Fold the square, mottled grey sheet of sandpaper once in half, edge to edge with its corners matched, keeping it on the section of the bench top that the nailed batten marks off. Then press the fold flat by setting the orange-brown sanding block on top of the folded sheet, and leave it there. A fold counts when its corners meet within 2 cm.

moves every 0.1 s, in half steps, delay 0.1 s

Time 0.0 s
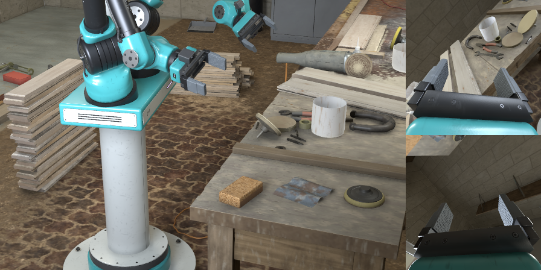C524 R510649672585520452552459575094 L554663811564528428432565465094

hold
R504502499498496501500
R512506495498488501500
R522510492495476504500
R532512488494466508500
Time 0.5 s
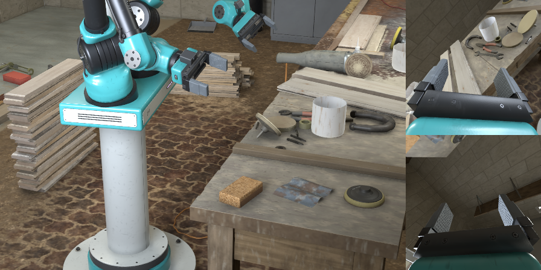C524 R511650671588520457547460579094 L554663811564528428432565465094

R539518484492460512500
R542522485489456518500
R541526483486456520500
R540526482483458523500
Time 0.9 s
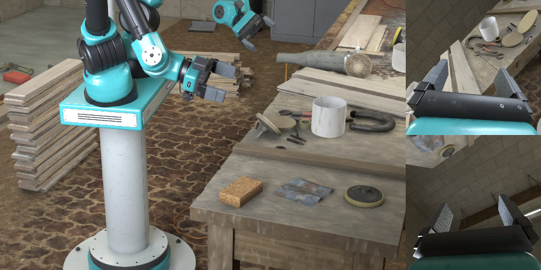C524 R520654668595527484524470592094 L554663811564528428432565465094

R540530482481460527500
R540530482481462530500
R538534480478466532500
R537534479476468534500
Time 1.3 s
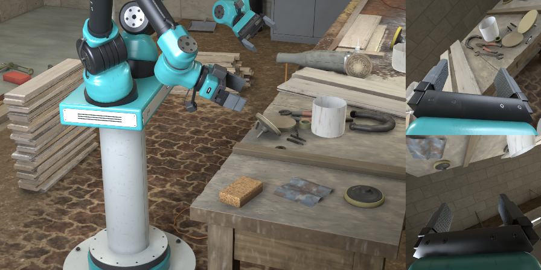C524 R528661664589545507500486599094 L554663811564528428432565465094

R539536477475470535500
R539538477472474535500
R539540474469476535500
R539542472468478533500
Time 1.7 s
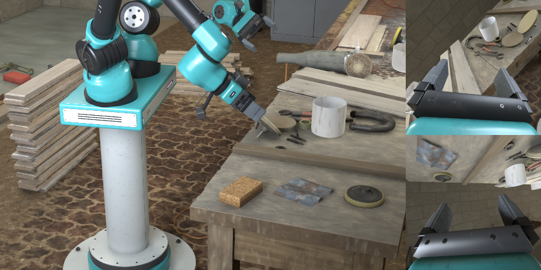C524 R537669659572568513479504598094 L554663811564528428432565465094

R539544472466478532500
R539546472465480533500
R539548469462480530500
R542548466461480528500
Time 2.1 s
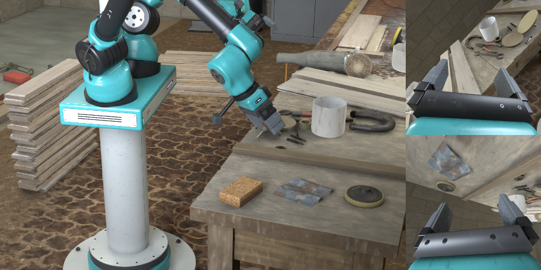C524 R546678652553585503461521589094 L554663811564528428432565465094

R542550466461480526500
R545552466460480521500
R544554465462478517500
R545554466465478514500
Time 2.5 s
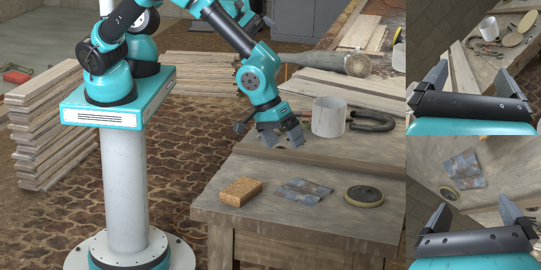C524 R556689645539591484443537573094 L554663811564528428432565465094

R538548470469480511500
R527536479478486506500
R516524488487490503500
R506512495
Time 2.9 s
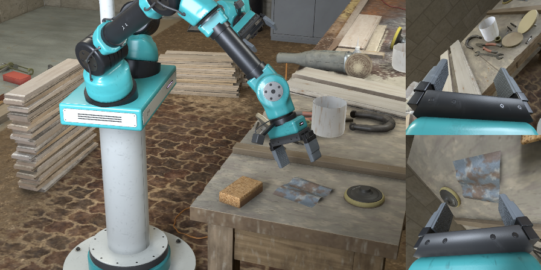C524 R564697639536589472432546557094 L554663811564528428432565465094

hold
hold
hold
hold
R499506496503500503500
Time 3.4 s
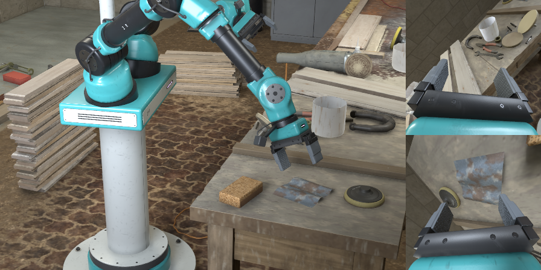C524 R564698639536589471431546555094 L554663811564528428432565465094

R499512493507500508500
R503520492510502515500
R505524490515502521500
R504530489521500524500
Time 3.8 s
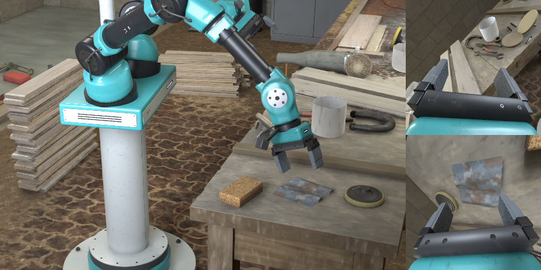C524 R565701637529593476428537558094 L554663811564528428432565465094

R504532486522500526500
R505534488522500526500
R505534488521500524500
R504530489518500521500
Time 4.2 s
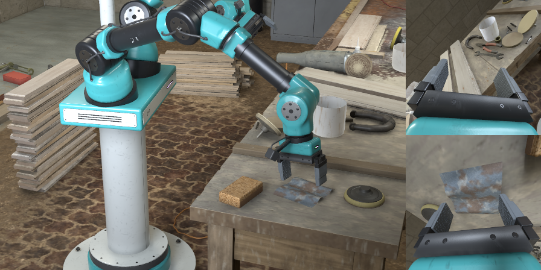C524 R565707635513599490423516562094 L554663811564528428432565465094

R501528492514500517500
R500524494508500509500
R500522497
R500520500
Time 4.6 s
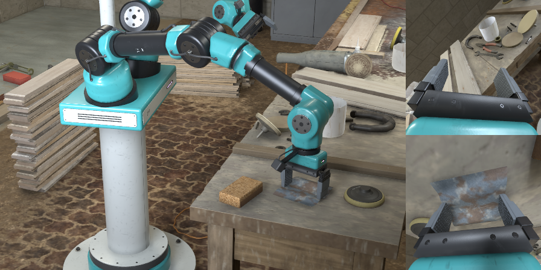C524 R566713633501600500422500563094 L554663811564528428432565465094

R499518498
R499518498
R500518500500500500500
hold
hold
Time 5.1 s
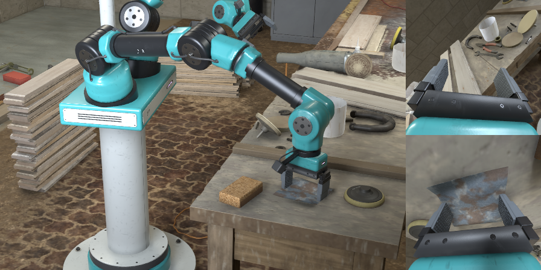C524 R566715633499600500422500563094 L554663811564528428432565465094

R499514498500500500490
R499510498500500500490
R498510501502500499490
R498510501502500499490
R500510500500500500490
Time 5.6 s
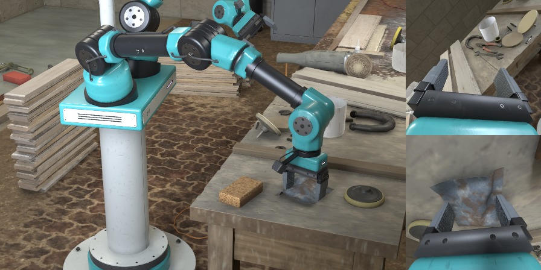C524 R566715633500600500422500563083 L554663811564528428432565465094

R500510500500500500497
hold
hold
R498510501500500500522
hold
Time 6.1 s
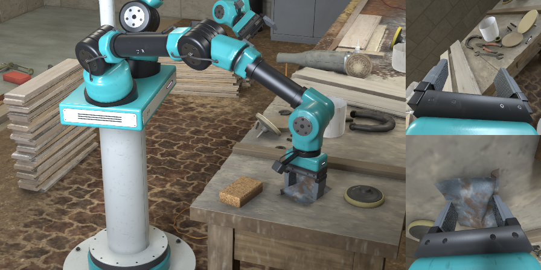C524 R566715633500600500422500563072 L554663811564528428432565465094

hold
hold
hold
hold
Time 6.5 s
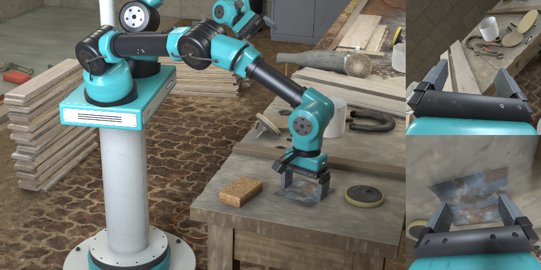C524 R566715633499600500422500563093 L554663811564528428432565465094

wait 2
R500496500500498500500
R500482500500492500500
R501476502500472497500
R501480502500452497500
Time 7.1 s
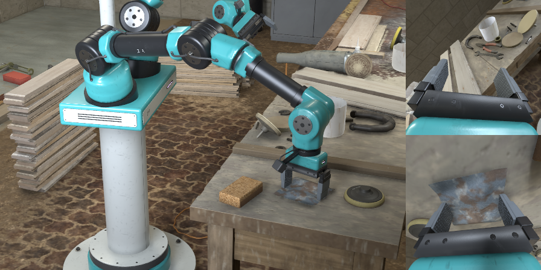C524 R566713633499600500421499561094 L554663811564528428432565465094

R501486502500438500500
R501488502498434501500
R501494502500434500500
R501498502500432500500
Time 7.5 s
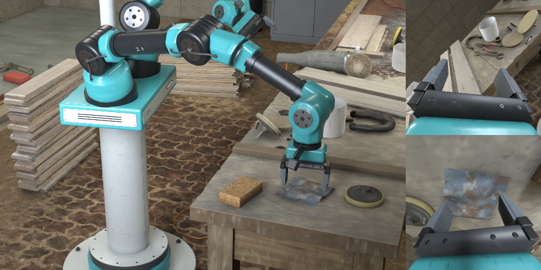C524 R566710633500600500403500522094 L554663811564528428432565465094

R500500500500432500500
R500498500500432500500
R500500500500432500500
R500500500499434498500
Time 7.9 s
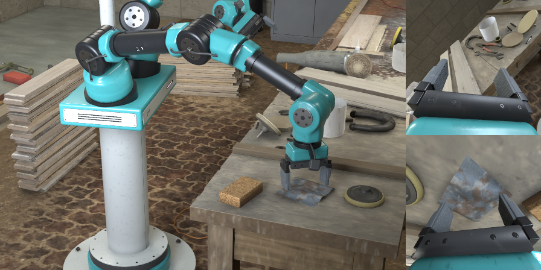C524 R566709633500600500404500472094 L554663811564528428432565465094

R500500500499438498500
R500500500500444500500
R500500500500458500500
R500500500500474500500
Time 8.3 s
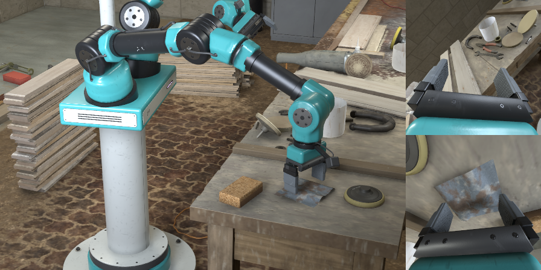C524 R566709633500600500428500431094 L554663811564528428432565465094

R500500500500488500500
hold
hold
R504500499498492501460
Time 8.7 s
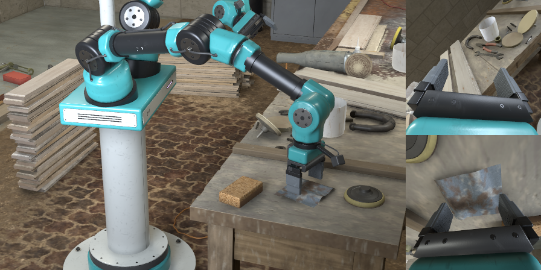C524 R566709633500600500437500423094 L554663811564528428432565465094

R509502498498486501460
R507506499500490500460
R503508500502496499466
R500510500
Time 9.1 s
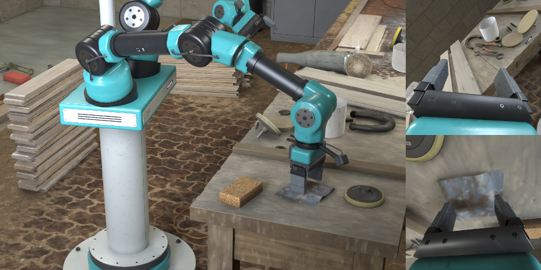C524 R567710633500600500442500419074 L554663811564528428432565465094

R500514500
R500518500
R499518498
R499516498
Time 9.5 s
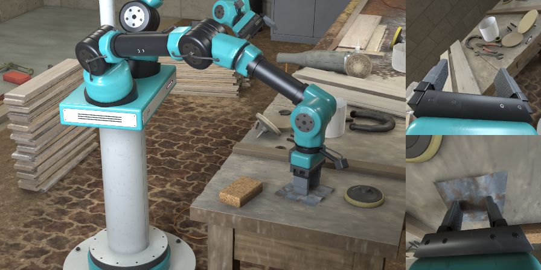C524 R567713633500600500442500418049 L554663811564528428432565465094

R500514500
R500510500
hold
R501508502500500500500
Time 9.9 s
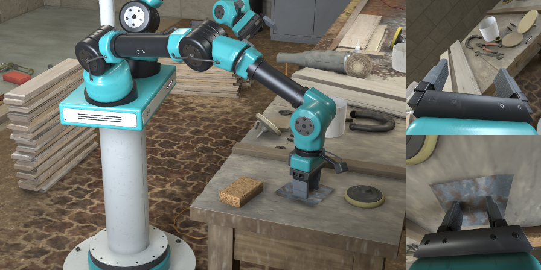C524 R567715633500600500442500418049 L554663811564528428432565465094

hold
hold
R498508501502500499490
R498508501502500499490
R500508500500500500490
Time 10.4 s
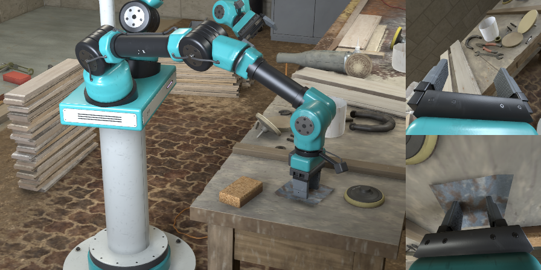C524 R567715633500600500442500418044 L554663811564528428432565465094

R501508502500500500490
hold
hold
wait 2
R500508503502500499521
